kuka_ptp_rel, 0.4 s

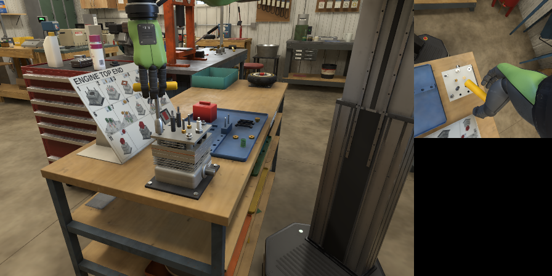R joints 61 -2 35 -96 -73, 642 -171 1109, -16 -57 -81, 20 78 -59, 59, tips 15 10 124, 21 84 125, 4 84 125, -12 85 122. Torso joints 924. Base. Camera 867 413 1240, -49 -77 -42, -84 54 -1

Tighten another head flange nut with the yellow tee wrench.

PTP_REL {A1 -0.28, A2 -0.06, A3 7.20, A4 -5.39, A5 3.26}
GRIP(59.3)
